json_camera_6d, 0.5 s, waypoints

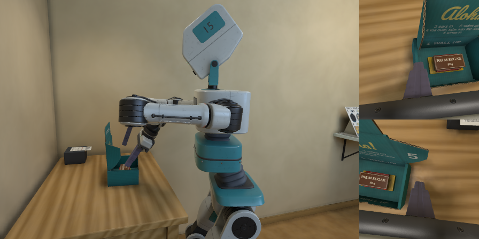R -319 138 1222, -33 94 -1, -24 -8 97, 0. L -239 206 979, -57 80 18, -20 -35 91, 0. Base. Camera 468, 2 -99 -16
{"right": {"position": [-0.319, 0.138, 1.222], "rotation": [-0.914, -0.319, -0.250, -0.238, -0.077, 0.968], "gripper": 0.000}, "left": {"position": [-0.239, 0.206, 0.979], "rotation": [-0.799, -0.480, -0.362, -0.202, -0.352, 0.914], "gripper": 0.000}, "base": [0.000, 0.000, 0.000]}

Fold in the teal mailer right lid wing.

{"right": {"position": [-0.385, 0.120, 1.227], "rotation": [-0.926, -0.301, -0.227, -0.247, 0.027, 0.969], "gripper": 0.000}, "left": {"position": [-0.238, 0.237, 0.980], "rotation": [-0.797, -0.481, -0.364, -0.205, -0.351, 0.914], "gripper": 0.000}, "base": [0.000, 0.000, 0.000]}
